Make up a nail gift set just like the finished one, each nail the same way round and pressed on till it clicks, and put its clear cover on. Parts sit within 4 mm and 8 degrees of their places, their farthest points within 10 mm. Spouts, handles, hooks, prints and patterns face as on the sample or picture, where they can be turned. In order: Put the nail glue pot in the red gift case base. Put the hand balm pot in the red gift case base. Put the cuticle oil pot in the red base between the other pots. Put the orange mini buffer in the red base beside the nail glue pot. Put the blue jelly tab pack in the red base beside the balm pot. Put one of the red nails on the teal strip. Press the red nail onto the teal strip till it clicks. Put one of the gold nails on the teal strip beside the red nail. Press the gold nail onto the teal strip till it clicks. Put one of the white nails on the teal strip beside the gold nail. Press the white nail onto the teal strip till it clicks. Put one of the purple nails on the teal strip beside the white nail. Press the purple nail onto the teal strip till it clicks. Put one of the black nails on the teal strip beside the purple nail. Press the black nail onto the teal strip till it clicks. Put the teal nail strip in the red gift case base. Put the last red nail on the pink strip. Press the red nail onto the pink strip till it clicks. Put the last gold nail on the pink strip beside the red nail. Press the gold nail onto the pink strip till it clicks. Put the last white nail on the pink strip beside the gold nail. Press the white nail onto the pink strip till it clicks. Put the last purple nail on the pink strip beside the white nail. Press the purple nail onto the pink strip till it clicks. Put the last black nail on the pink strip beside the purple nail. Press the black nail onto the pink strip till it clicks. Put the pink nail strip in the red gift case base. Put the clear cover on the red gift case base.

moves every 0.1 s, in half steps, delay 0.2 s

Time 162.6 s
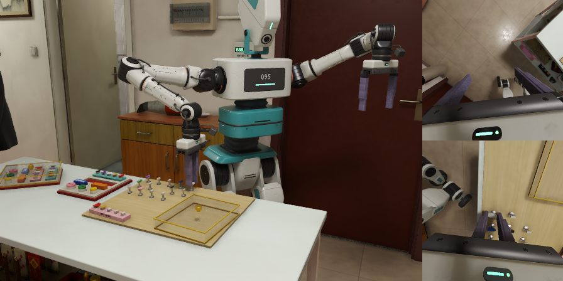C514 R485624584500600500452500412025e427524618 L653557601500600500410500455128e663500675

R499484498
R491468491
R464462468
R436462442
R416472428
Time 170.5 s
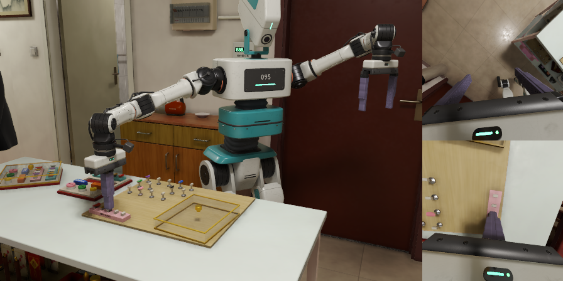C514 R423623530500600500451500413000e438555603 L654557601500600500410500455128e663500675

R500472504500500500538
R503462530
R512460559498500501500e431404566
R521466575e439346571
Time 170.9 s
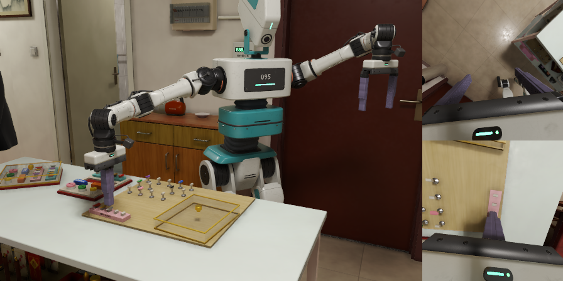C514 R424619532500600500451500413000e434552607 L654557601500600500410500455128e663500675

R527480586e472336557
R525490591503502496500e492366552
R525494603e500392557
R526496613
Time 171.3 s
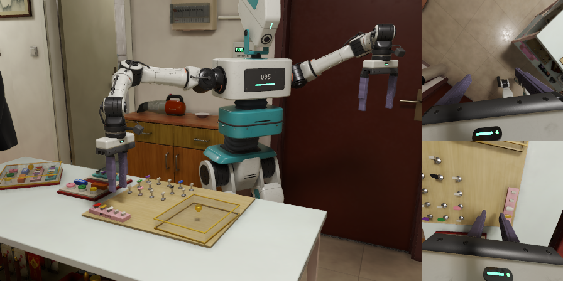C514 R429613550499600499451499413038e426520621 L654557601500600500410500455128e663500675

R527498622 L500500500
R529502621502502499500
R531508618
R529514614
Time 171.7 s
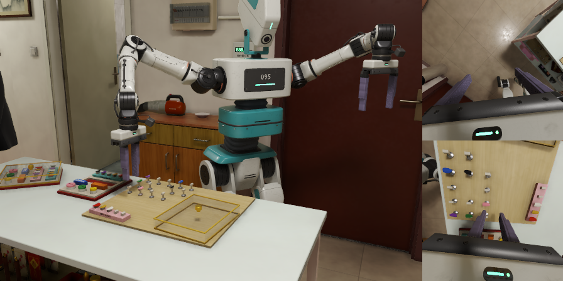C514 R435613578499600499450499413038e428500636 L654557601500600500410500455128e663500674

R528520608
R526526596
R517528564
R507526533
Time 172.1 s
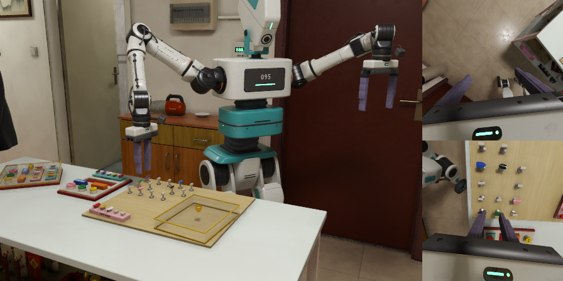C514 R441617599500600499450499413038e432491645 L654557601500600500410500455128e663500674

R502516512
hold
hold
R500500500
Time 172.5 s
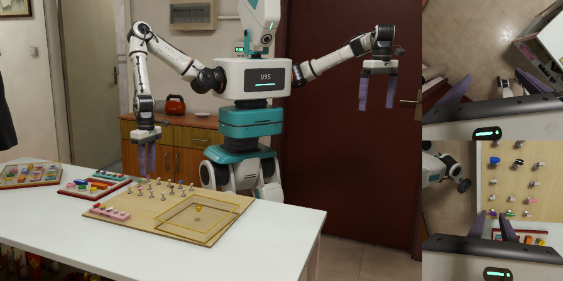C514 R442620603500600500450500413038e432491644 L654557601500600500410500455128e663500674

R500502500
R500508500
R500514500500498500500
R500516500
R500514500500498500484
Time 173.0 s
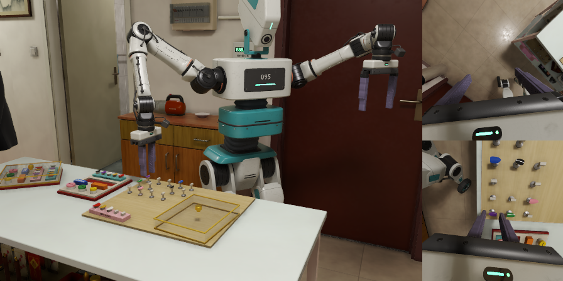C514 R442622603500600500451500413038e432492643 L654557601500600500410500455128e663500674

R501510502
hold
R500500500
R500496500
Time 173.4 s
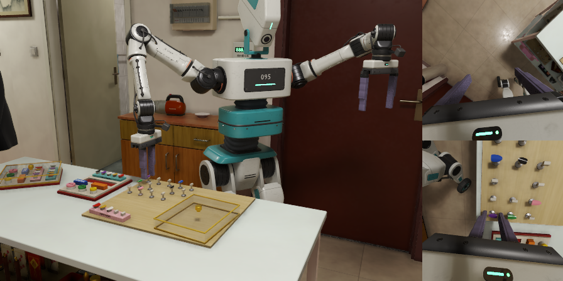C514 R442624603500600500451500413024e431493641 L654557601500600500410500455128e663500674

R499482498
R499466494500506500497
R494460469500538500500
R490460437500574500497e507492484
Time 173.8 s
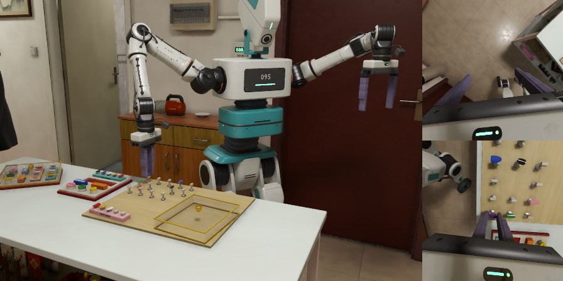C514 R442620602500600500450500414024e432491644 L654557601500600500410500455128e663500674

R488472420502594499500e507500459
R487484415502600499500e505508447
R486490414500602500500e506514444
R486492414498602501500e509514442
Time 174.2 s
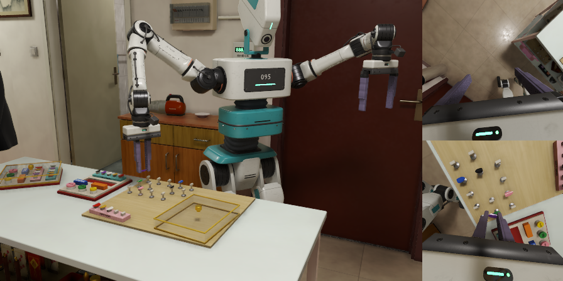C514 R439614587500600501408500462024e433491637 L654557601500600500410500455128e663500674

R486496414498602501500e510518440
R486498414498602501500e512522439
R486500414498602501500e514524439
R485502412498602501500e516530438
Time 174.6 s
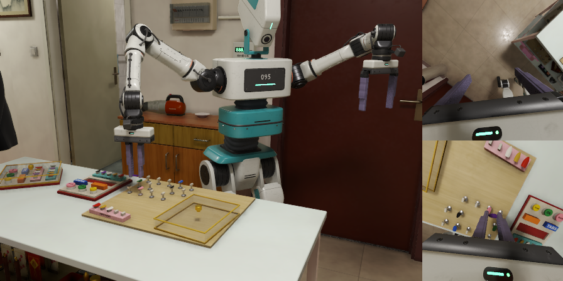C514 R436613565500600501412499547024e436495623 L653557601500600500410500455128e663500674

R485504412497602499500e518534437
R486508414497604499500e521538438
R486510414498602501500e521548438
R487514415500600500500e509568447
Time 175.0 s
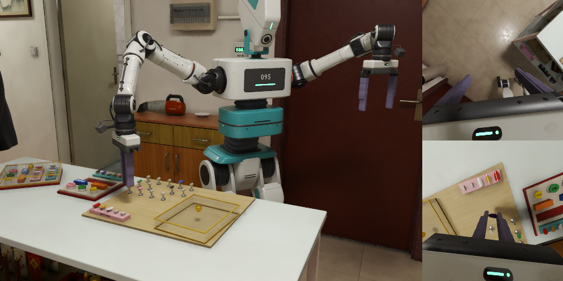C514 R433613548500600500462500592024e440503609 L654557601500600500410500455128e663500674

R487518423498588501500e504576457
R485522435498578501500e514566460
R487524448498564501500
R493528463498542501500
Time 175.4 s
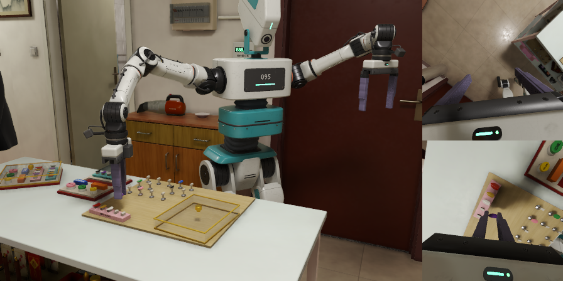C514 R430618531501600501535499594024e443518598 L653557601500600500410500455128e663500674

R497526479498522501500
R499514489498508501500
hold
hold
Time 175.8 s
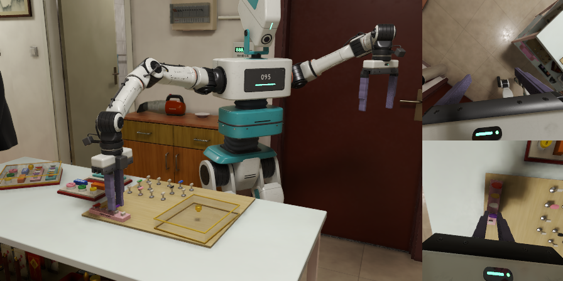C514 R430622526500600501549499587024e448524592 L653557601500600500410500455128e663500674

hold
R498506501500500500496
R498512501500498500509
R499514498
R499514498
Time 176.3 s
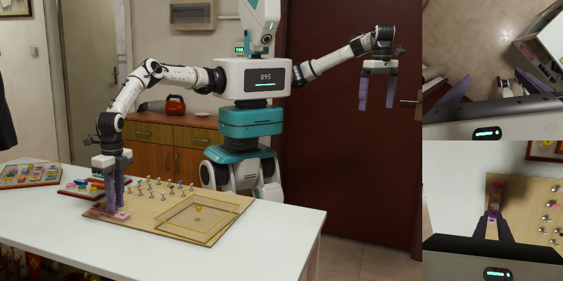C514 R429623526500600500549500587024e448525592 L654557601500600500410500455128e663500674

R500510500
R502506499
R500508500500500500509
R501508502500500500510
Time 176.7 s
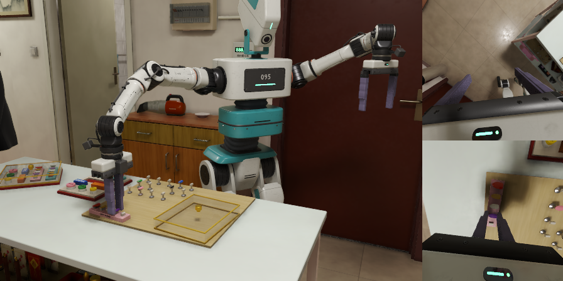C514 R429625526500600500548500588025e448526592 L654557601500600500410500455128e663500674

R501506502500500500507
hold
R500492500
R500488500
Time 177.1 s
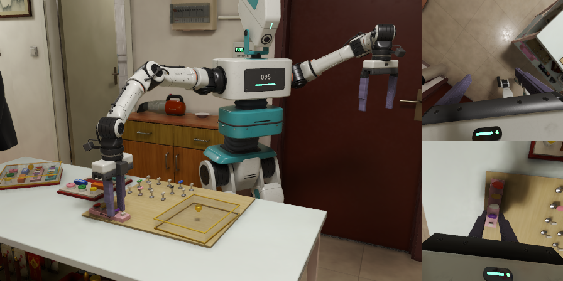C514 R430626526500600500548500588035e448526592 L653557601500600500410500455128e663500674

R500484500500500500496
R500484500
R500490500
hold
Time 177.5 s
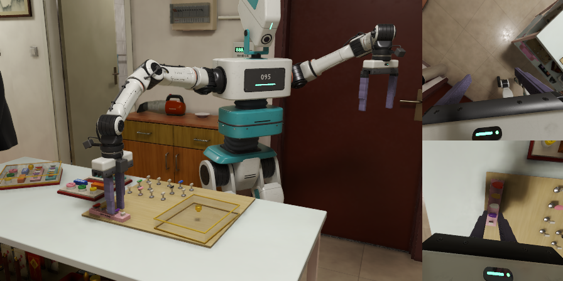C514 R430623526500600500548500588031e448524592 L654557601500600500410500455128e663500674

hold
R500500500500500500469
hold
hold
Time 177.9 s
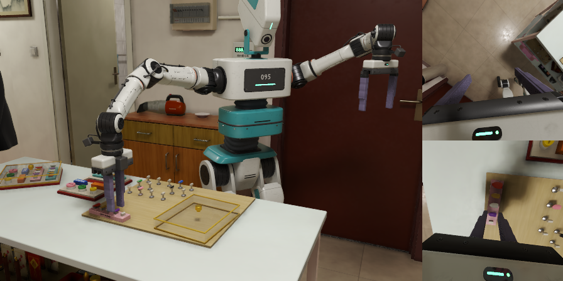C514 R429622526500600500548500588020e448524593 L654557601500600500410500455128e663500674

hold
hold
R499504498
R499506498
R499506498
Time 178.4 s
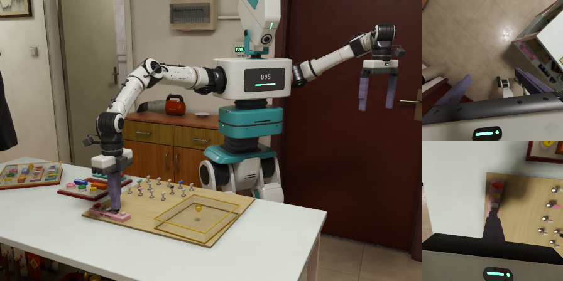C514 R429622526500600500548500588000e448525592 L654557601500600500410500455128e663500674

R499504498
hold
hold
R500514500e508502493
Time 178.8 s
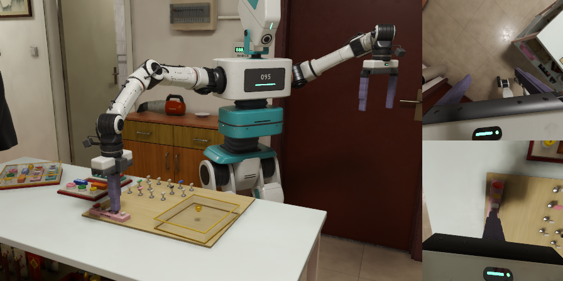C514 R429623526500600500548500588000e448525592 L654557601500600500410500455128e663500674

R503524501e519502485 L500500500
R502534503e536496478
R502534503500500500500e531496478
R500534504e517502489
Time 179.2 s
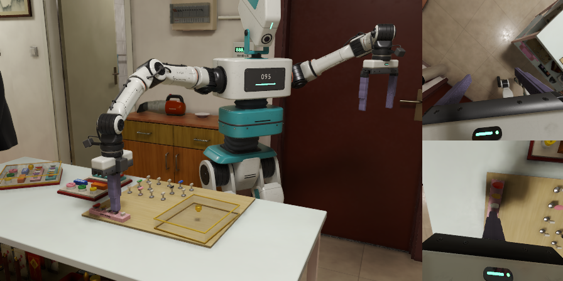C514 R429623526499600499548502588000e452524589 L654557602500600499410500455128e663500674

hold
hold
hold
hold
hold
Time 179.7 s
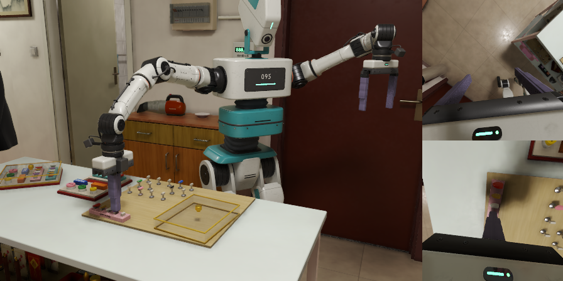C514 R429623526499600498548502588000e454522588 L654557602500600499410500455128e663500675

R500518504
R500504504e485496510
R500490504e479492516
R500478504e483488514
R499480503e490492506
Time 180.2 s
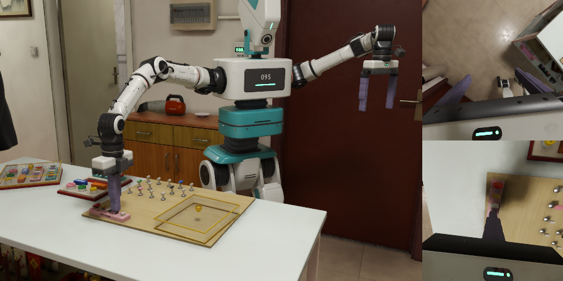C514 R429623526500600499548501588000e452521590 L654557601500600500410500455128e663501675

Re495498503
L499502498
hold
hold
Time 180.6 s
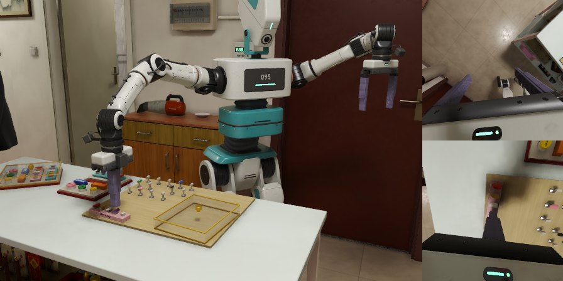C514 R429620527500600499548501588000e451520591 L654557601500600500410500455128e663500674

R502500499e490508503
Re479514512
Re477516513
Re477518513
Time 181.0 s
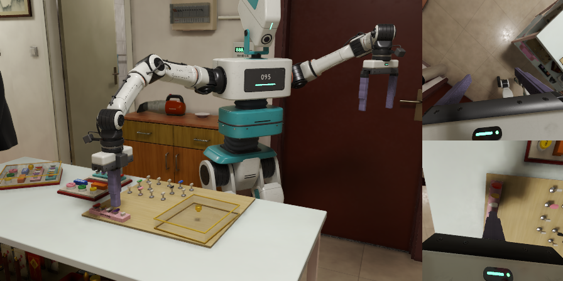C514 R430620526500600499548501588000e448521593 L653557601500600500410500455128e663500674

Re479520512
Re481520511
Re482520512
Re483520511
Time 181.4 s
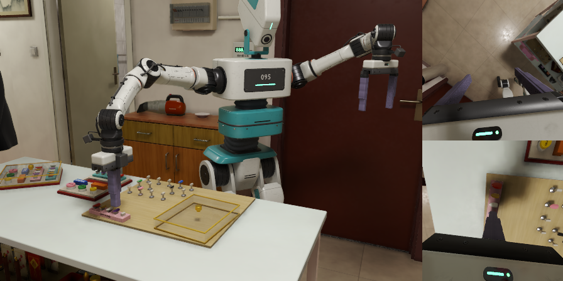C514 R429620526500600499548501588000e444525595 L653557601500600500410500455128e663500674

hold
Re493512504
hold
hold
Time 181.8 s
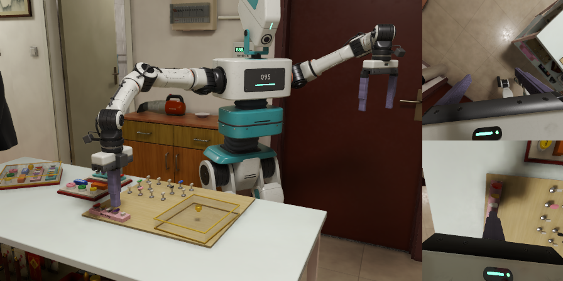C514 R430620526500600499548501588000e441529597 L654557601500600500410500455128e663500674

hold
hold
R502498499 L501504502
Re498504501 L500510500e500510500
Re497512504 L500518500e500518500
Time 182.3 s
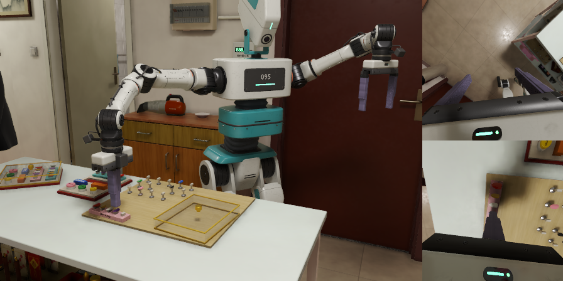C514 R429620526500600499548501588000e441529597 L653557601500600500410500455128e663500675

Re494518506 L500524500e500526500
Re495522507 L500530500e500532500
Re495526507 L500534500e498536501
Re495526507 L500536500e498536501
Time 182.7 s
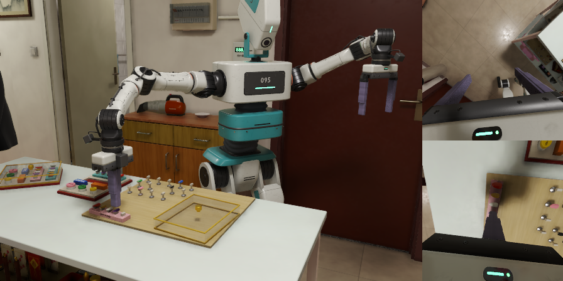C514 R430620526500600499548501588000e440533599 L653562601500600500410500455128e663506675

Re497526506 L500536500e500536500
Re497524504 L500534500e500534500
R500500500e499522503 L500530500e500532500
Re499518503 L500524500e500524500
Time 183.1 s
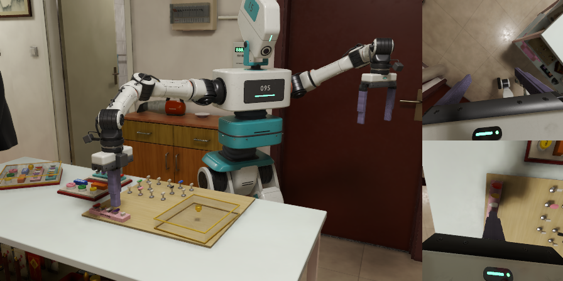C514 R430620526500600499548501588000e439538600 L654570601500600500410500455128e663514675

R500502500 L500516500e500516500
L500508500
hold
hold
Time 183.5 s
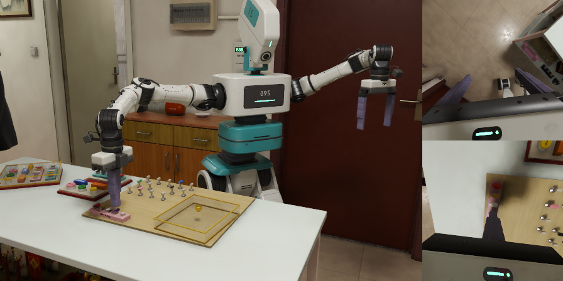C514 R429620526500600499548501588000e439541601 L654574601500600500410500455128e663518675

hold
R501510497
R500518496502500499500
R498518497
R499514498
